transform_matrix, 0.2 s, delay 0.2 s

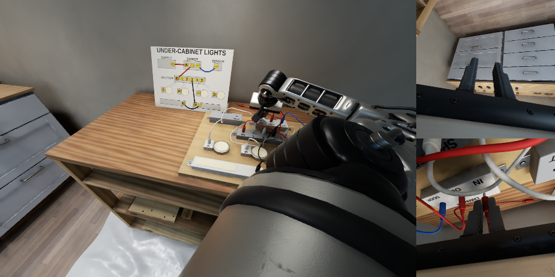R 228 -632 81, 15 -56 -81, 97 25 0, 11. L 531 399 257, 58 -5 -82, 8 100 0, 26. Base. Head -52 41. Camera 92 -67 400, 46 -60 -66, -79 -61 0
right matrix: -0.205 0.967 0.148 0.228 0.786 0.253 -0.564 -0.632 -0.583 0.000 -0.812 0.081; gripper: 0.011
left matrix: -0.813 0.085 0.577 0.531 0.071 0.996 -0.046 0.399 -0.579 0.003 -0.816 0.257; gripper: 0.026
base: 0.000 0.000 0.000
head: -0.911 0.717

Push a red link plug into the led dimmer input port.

right matrix: -0.202 0.967 0.152 0.227 0.782 0.253 -0.570 -0.631 -0.590 0.003 -0.808 0.072; gripper: 0.000
